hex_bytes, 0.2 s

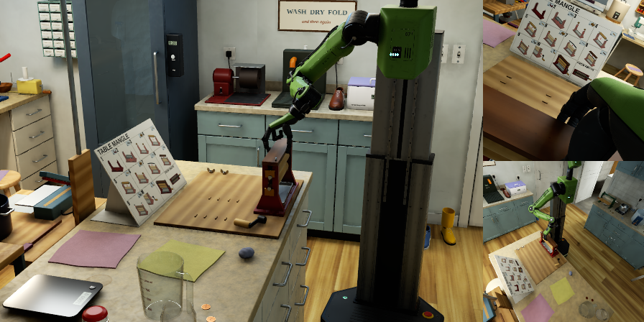R 128 681 2024, -6 97 -22, -97 0 26, 53, tips 16 10 125, 24 77 125, 6 77 125, -10 43 56. Base. Camera 889, 0 34 94, 100 1 0

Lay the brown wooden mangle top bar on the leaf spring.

8008008008008008006738027D480280382C802800821804800800800800800800
